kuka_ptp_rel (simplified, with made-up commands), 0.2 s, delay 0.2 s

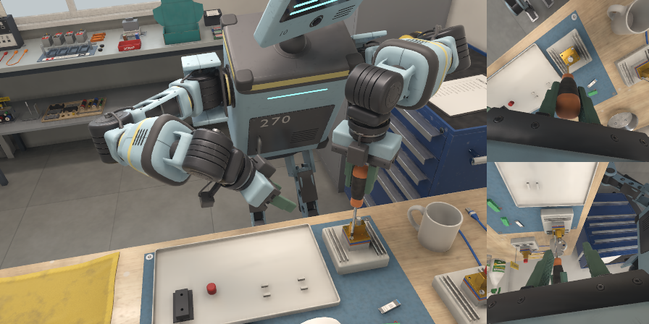R joints 125 45 -83 88 -49 82 -57, 516 -147 226, -16 64 -75, -97 -23 0, 50. L joints 143 6 -99 67 -63 95 12, 536 7 242, 0 1 -100, 75 66 0, 29. Torso joints 411. Base. Camera 1041 -293 740, -78 11 -61, 20 98 -7

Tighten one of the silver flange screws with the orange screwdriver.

R: PTP_REL {A1 -0.02, A2 -0.10, A3 -0.02, A4 -0.16, A5 0.00, A6 0.04, A7 -0.05}
L: PTP_REL {A1 1.48, A2 -0.16, A3 -2.76, A4 0.06, A5 2.71, A6 -1.56, A7 23.43}
L: GRIP(0.7)
